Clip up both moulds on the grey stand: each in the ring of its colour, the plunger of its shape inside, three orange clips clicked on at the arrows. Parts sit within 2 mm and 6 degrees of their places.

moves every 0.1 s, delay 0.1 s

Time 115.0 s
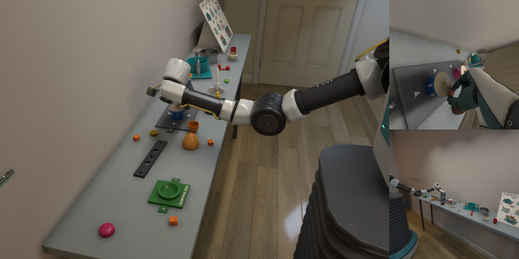C533 R489638502536592516467496594004t515533624i516560625m507545565r490542558l479541553e550610436

Rt500502500i500498500
Rt500499500i500501500
Rt500497500i500503500
Rt500495500i500505500
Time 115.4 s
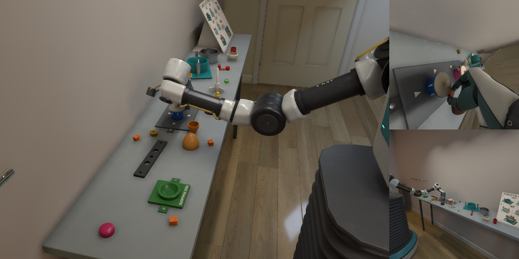C533 R489638502536592516467496594007t515531625i515562626m507545565r490542558l479541553e550610436

Rt501494500i500506500m500500502r500500502l500499502
Rt500496500m500499507
Rr500497504l501498503
Rm499501504r500498504l501498503
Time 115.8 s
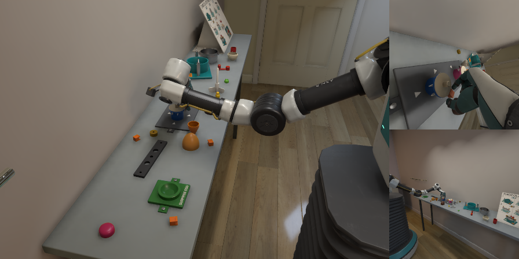C533 R489638502536592516467496594014t515526625i515568626m507544570r490541561l479539555e550610436

Rm499500502r500499505
R502498499499500501500m500500502l500500502
R507497501497501506500m500499503
R512497503495501512500m500500502l500500501
